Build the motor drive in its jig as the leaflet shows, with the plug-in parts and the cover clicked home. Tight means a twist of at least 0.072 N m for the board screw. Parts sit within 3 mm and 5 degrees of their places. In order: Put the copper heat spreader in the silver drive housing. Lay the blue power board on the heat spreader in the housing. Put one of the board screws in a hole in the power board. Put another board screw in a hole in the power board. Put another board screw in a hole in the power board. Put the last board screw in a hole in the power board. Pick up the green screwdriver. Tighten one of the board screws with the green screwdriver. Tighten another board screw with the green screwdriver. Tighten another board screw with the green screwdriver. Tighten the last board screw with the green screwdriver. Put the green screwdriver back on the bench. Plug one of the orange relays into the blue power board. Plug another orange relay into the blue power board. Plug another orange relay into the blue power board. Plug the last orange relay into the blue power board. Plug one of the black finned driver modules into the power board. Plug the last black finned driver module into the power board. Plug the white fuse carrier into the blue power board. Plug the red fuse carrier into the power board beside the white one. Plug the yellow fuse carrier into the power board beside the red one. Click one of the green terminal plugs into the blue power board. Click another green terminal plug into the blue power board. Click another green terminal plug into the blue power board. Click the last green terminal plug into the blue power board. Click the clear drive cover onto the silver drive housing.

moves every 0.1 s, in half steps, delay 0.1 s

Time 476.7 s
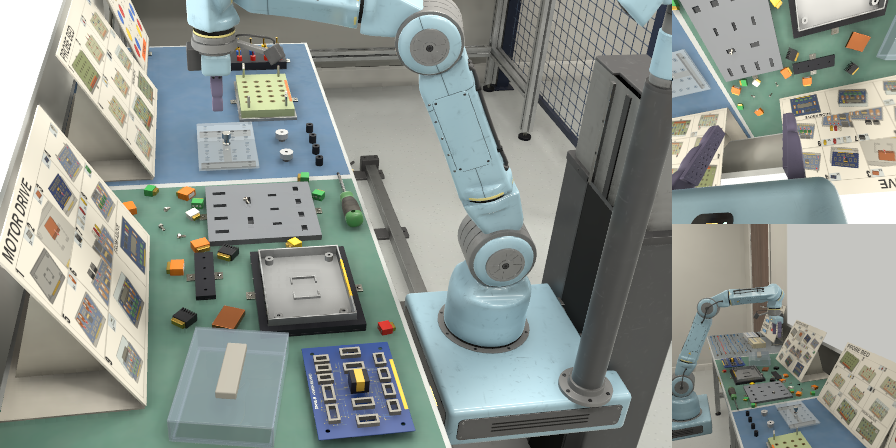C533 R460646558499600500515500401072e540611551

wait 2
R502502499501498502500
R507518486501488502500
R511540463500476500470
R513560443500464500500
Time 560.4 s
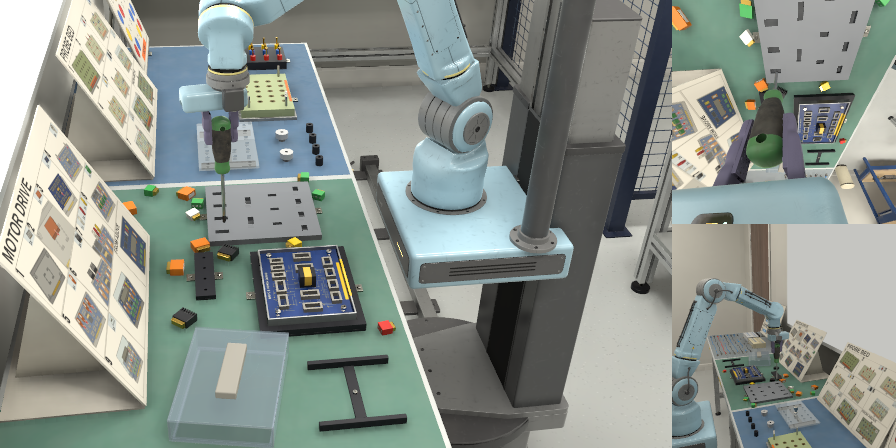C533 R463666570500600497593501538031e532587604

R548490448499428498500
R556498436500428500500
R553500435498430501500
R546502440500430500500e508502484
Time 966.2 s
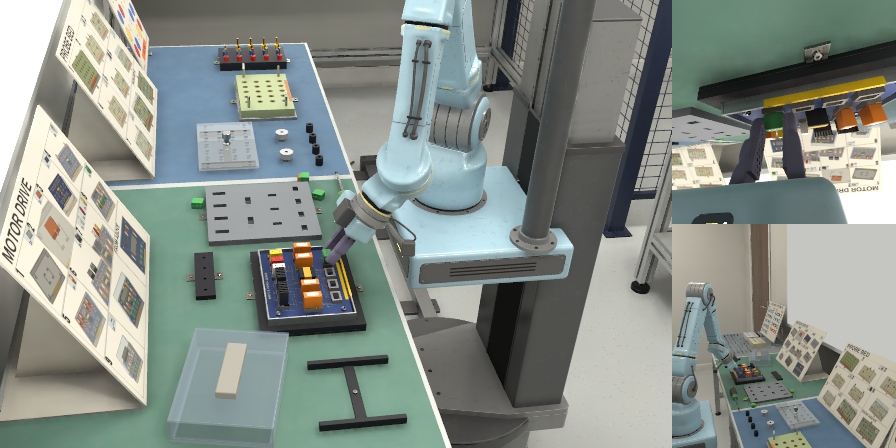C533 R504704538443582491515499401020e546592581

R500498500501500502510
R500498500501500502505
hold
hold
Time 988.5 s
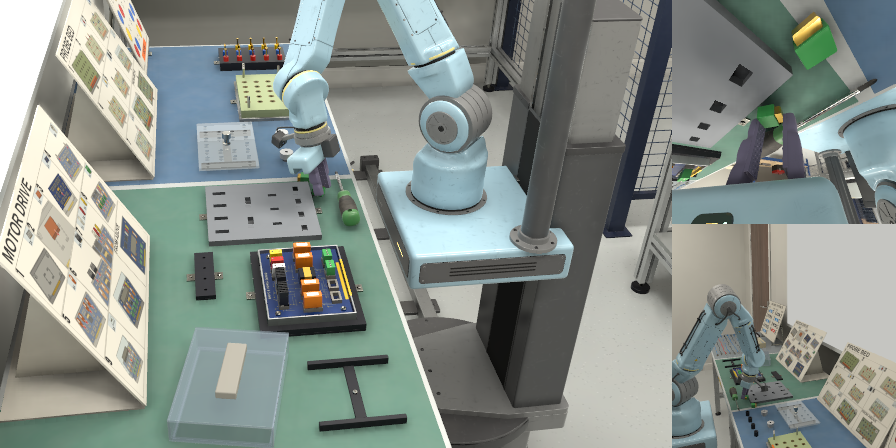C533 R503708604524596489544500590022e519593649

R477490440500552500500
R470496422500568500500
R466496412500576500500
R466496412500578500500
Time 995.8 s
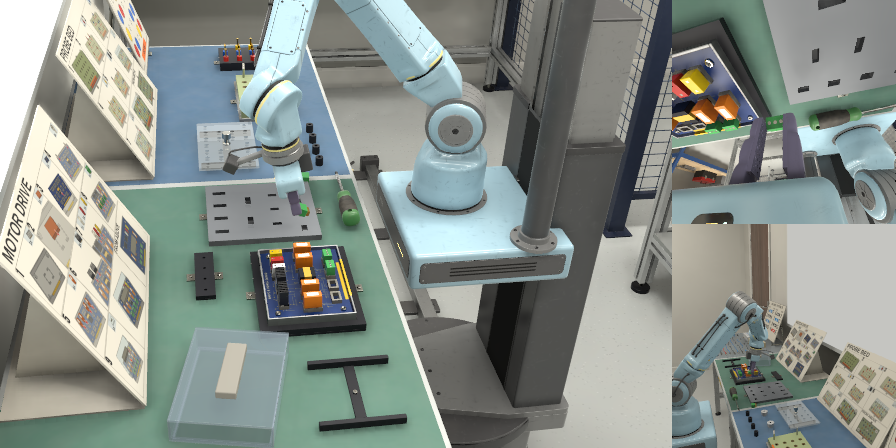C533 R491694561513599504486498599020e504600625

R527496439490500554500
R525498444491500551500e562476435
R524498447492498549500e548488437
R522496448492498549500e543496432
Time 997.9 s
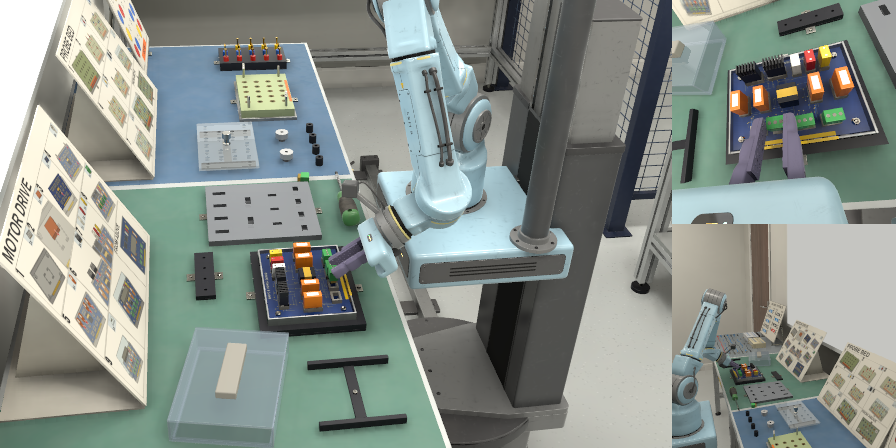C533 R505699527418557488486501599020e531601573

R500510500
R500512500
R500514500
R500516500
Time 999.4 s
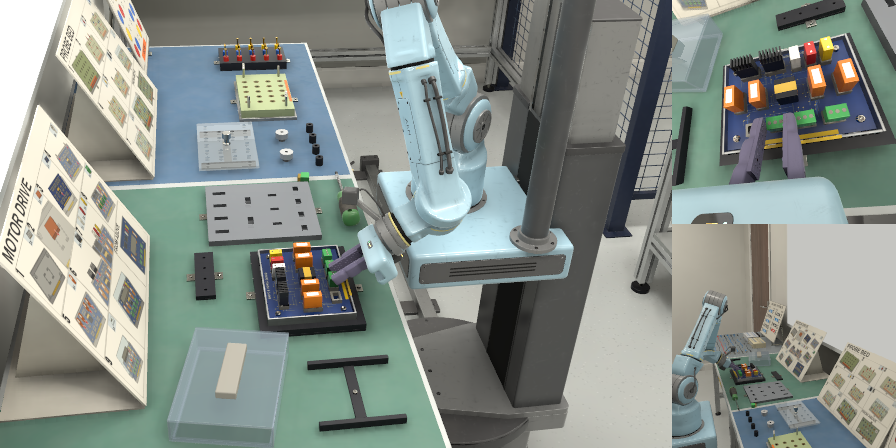C533 R506702527418557488486501599020e531603571

R500498500501500502510
R500498500501500502505
hold
hold
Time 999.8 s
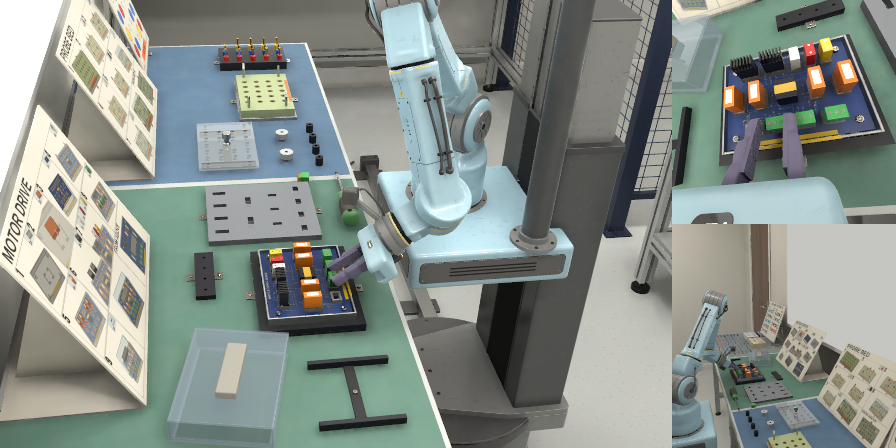C533 R505701527418556488486500599025e531603571

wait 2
R500492500e495496509
R500484500499500498500
R500474500500500496500
R500470500502500488475
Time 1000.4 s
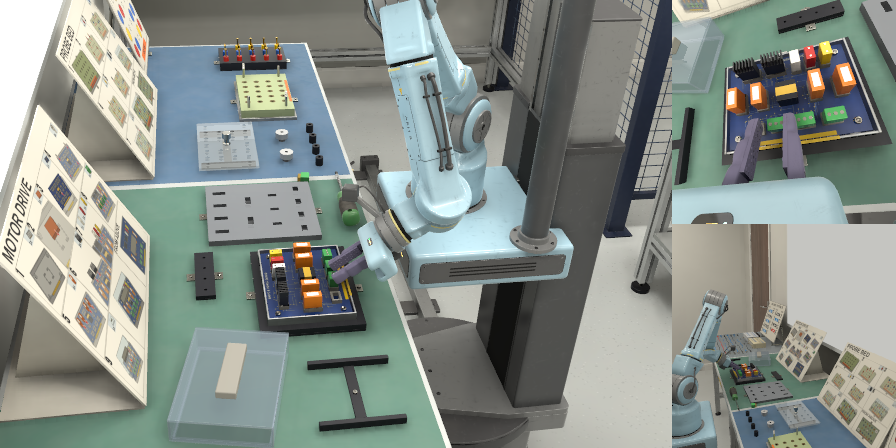C533 R505700527418557488486500599025e530602573

R499482498505500470500
R498498496508500451500
R500506494510500440500
R501506493511500433500e436506555
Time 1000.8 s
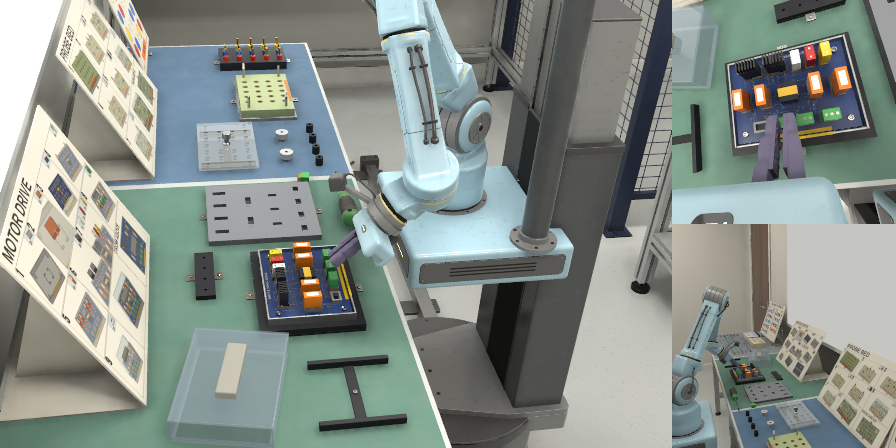C533 R505696526432573491486500599000e528597583

R501506493510500431500
R501504493511500426500
R502504495509500438500e411548530
R500506496507500454500
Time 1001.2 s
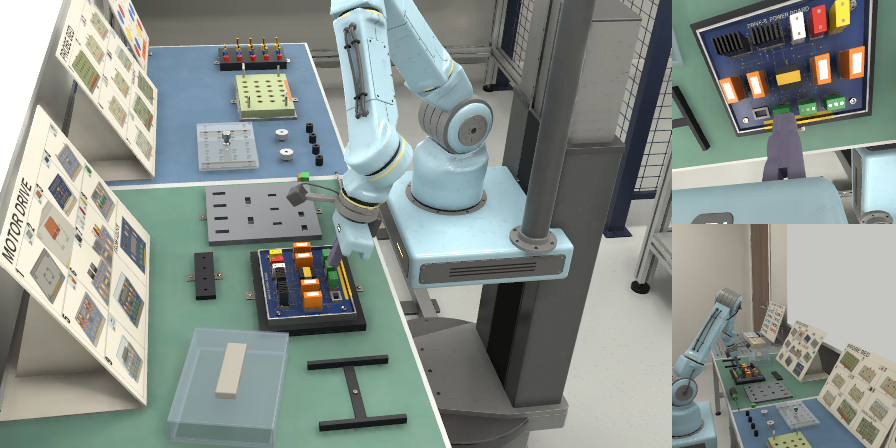C533 R506697525476597498486499599000e513601593

R503510497504500472500
R502516499
R498518501
R500510500
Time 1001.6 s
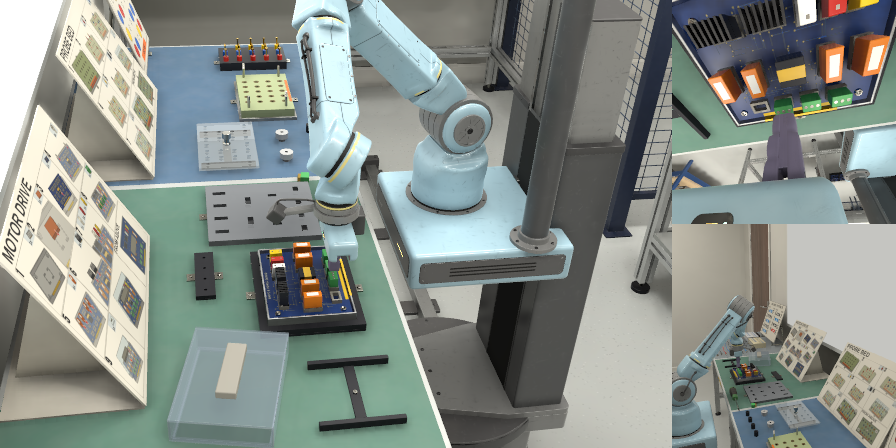C533 R506699524499600500485500599000e502608595

R500508500
R500512500
R500514500
R500514500
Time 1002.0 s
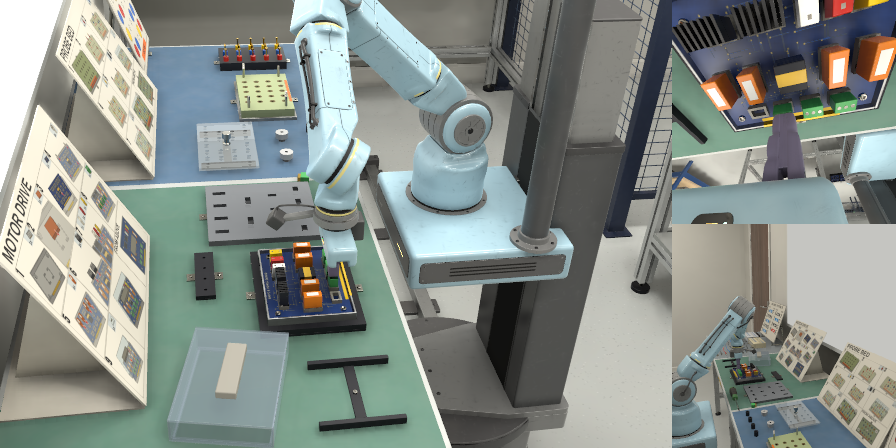C533 R506702524499600500485499599000e501609594

R500516500
hold
R500518500
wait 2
R500510500
R500502500
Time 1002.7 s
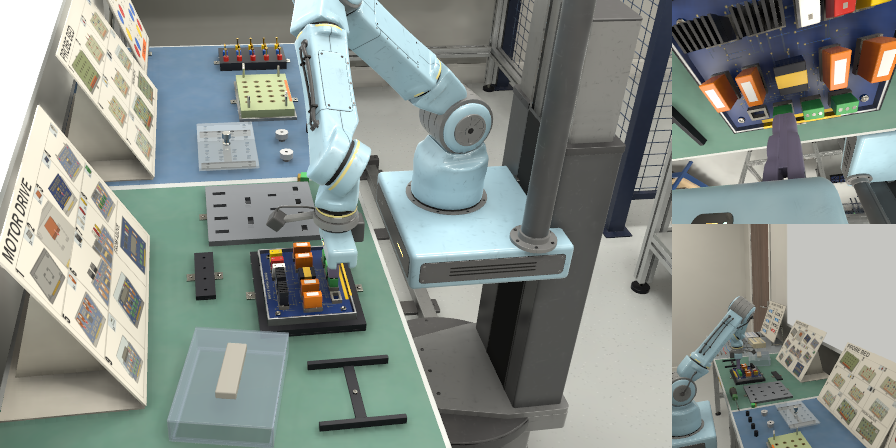C533 R506702524499600500485500599000e501609594

R501486502500504500500
R499472507500512500500
R496474521501528502500
R492488534501548502500
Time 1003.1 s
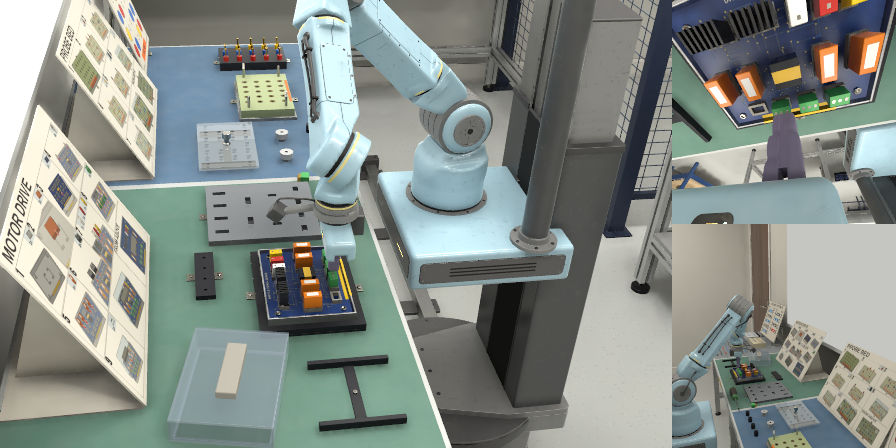C533 R506699525499600500489500599000e503608595

R492496544500564504500
R489500552500574504500
R490502554502578504500e526472526
R489502557503580503500
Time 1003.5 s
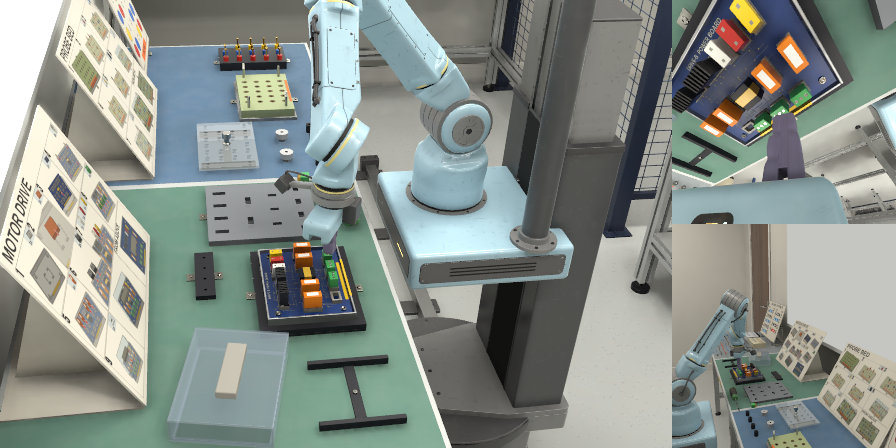C533 R504698534497600501534500594000e509601601

R491502556503578503500
R491502556503578503500
R488502555505580502500
R491500556505580502528
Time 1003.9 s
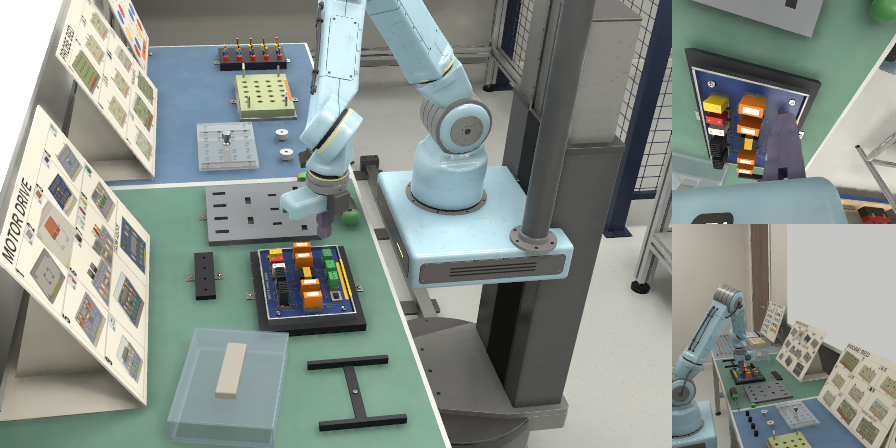C533 R502698548497600506586500551000e515595606

R492502553505578502500
R491502556505580502500
R491502556504580500500
R491502556506580498500
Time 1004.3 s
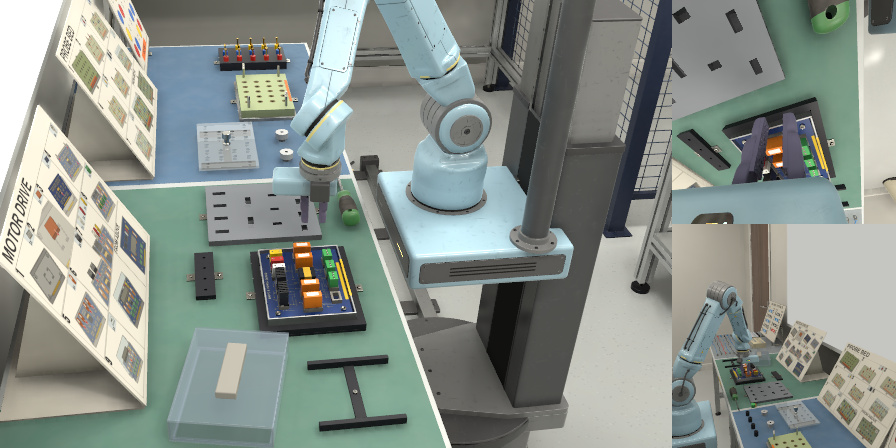C533 R500698560500599510600501493025e521591609

R492502555506578498500
R492502555506578498500e509492522
R492500553504578498500
R490502554503580497500
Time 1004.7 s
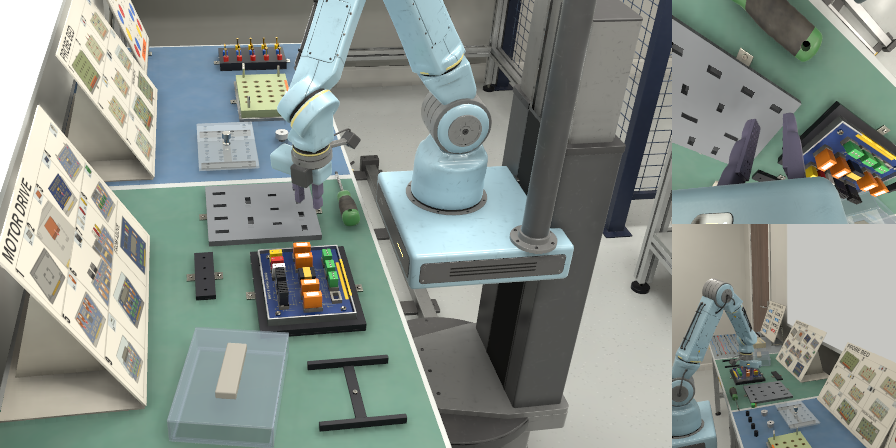C533 R499699571507599511582500443028e524589613

R494502552503578497500
R491502551502578495500
R492502553502578495500
R490502554502580495500
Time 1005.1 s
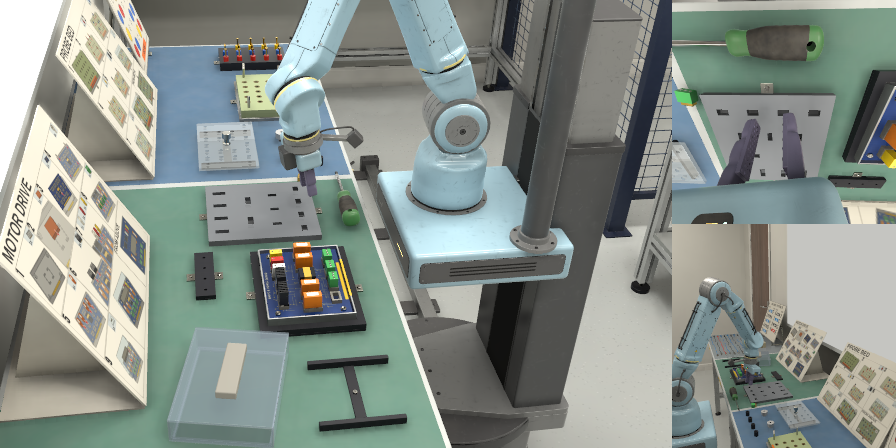C533 R496699584516599504528500404028e526587618

R491500551500578496500
R490502550500578496500
R489502552498578496500
R489502552498578494500
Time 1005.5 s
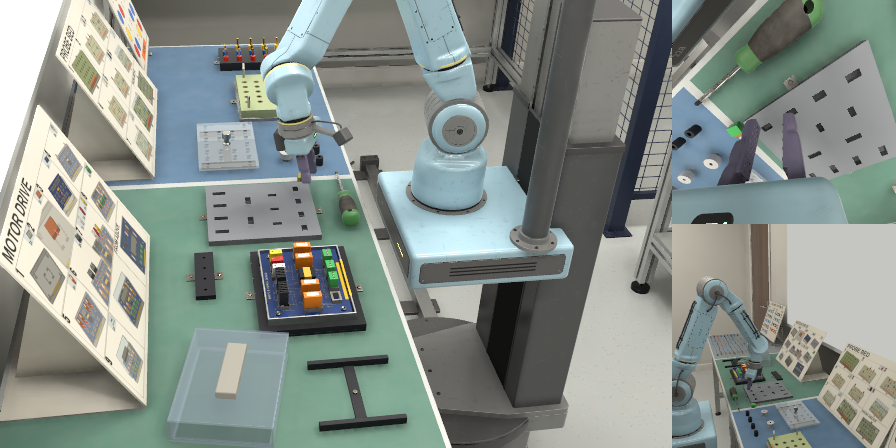C533 R494699596519598493468500405028e529586623

R488500550498578494500
R486502551497580497500
R487502553497578497500
R486502551497576497500
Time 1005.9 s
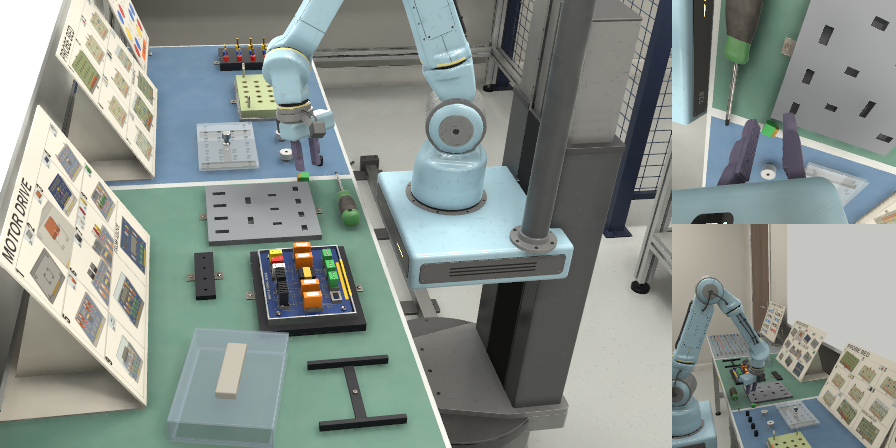C533 R492700607514597480419499441028e532585628

R488502548497574499500
R489500546497568499500
R490502534497552499500
R495506524498534501500
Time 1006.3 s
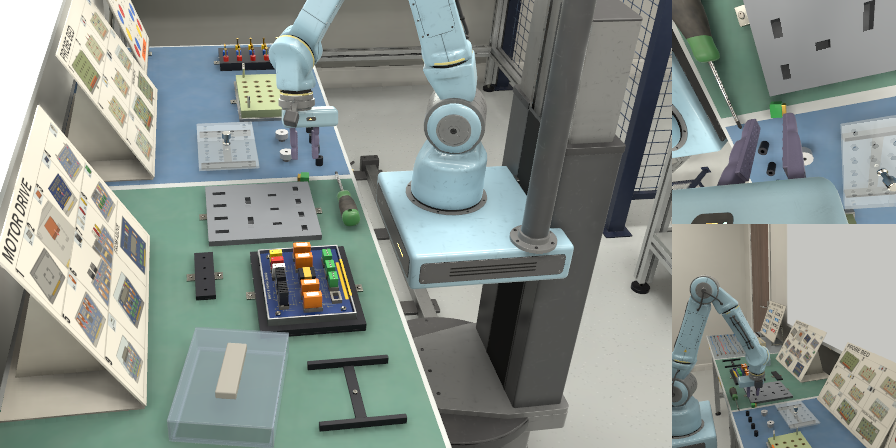C533 R489700618502596473400500491028e534584631

R498510512498516501500
R499514503
R499512498500500500500
R500504500
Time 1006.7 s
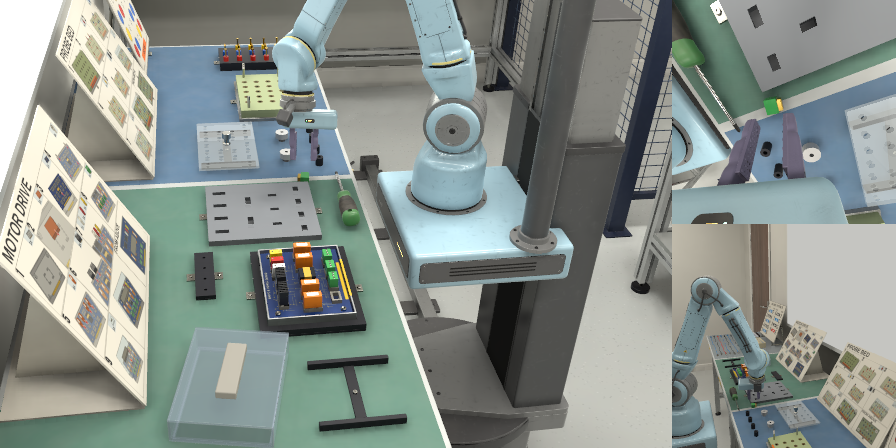C533 R489703620499596472400499502028e533584633

hold
hold
hold
R502512499
R501524497e479508513
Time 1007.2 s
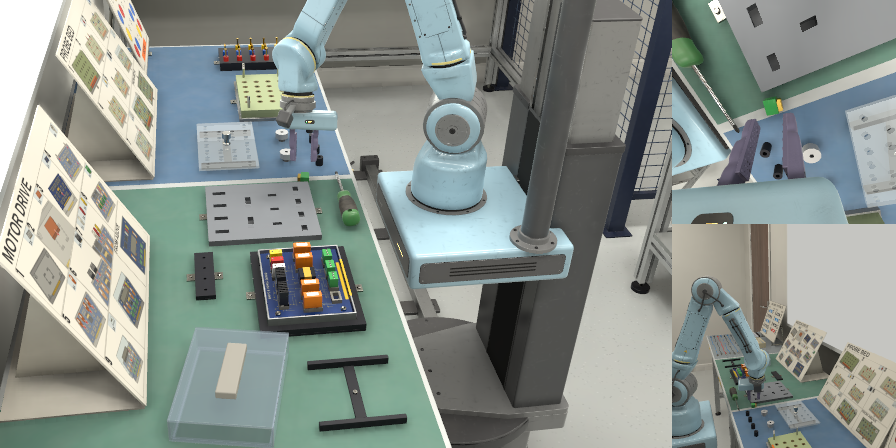C533 R489703620499596472400499502028e533585633

R500530496502502499500e469512515
R500532496e468514511
R501530493500500500500e469514509
R500524496
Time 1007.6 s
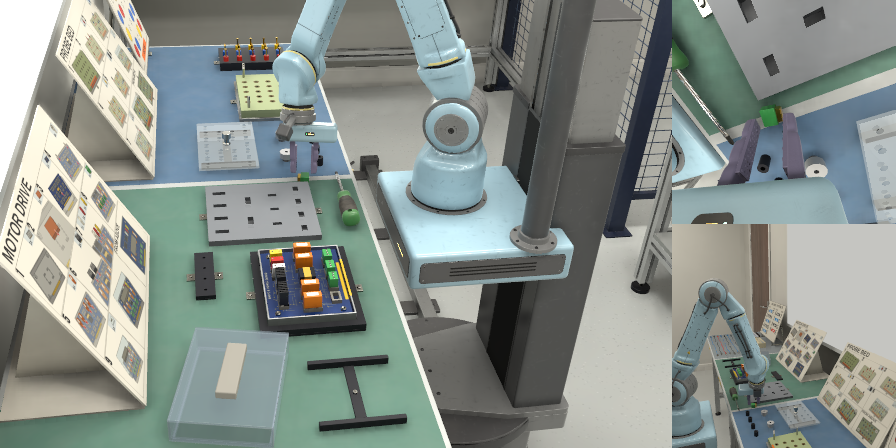C533 R489709619499596473400500503028e527587635

R501512497
R502504499
hold
hold
